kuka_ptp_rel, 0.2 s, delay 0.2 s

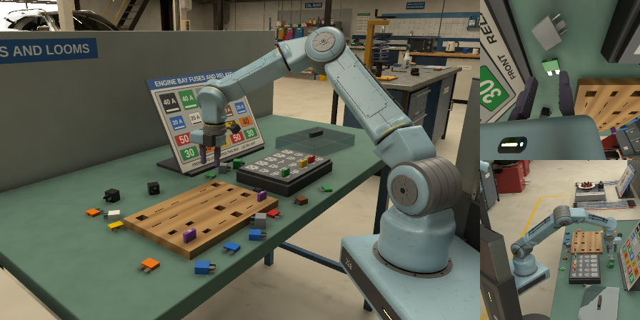R joints 73 47 47 89 -58 72 -88, 462 -397 52, 0 -1 -100, -80 60 -1, 36. Torso joints 481. Base. Camera 576 676 429, -16 -93 -33, -99 17 0

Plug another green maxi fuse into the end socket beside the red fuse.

; hold
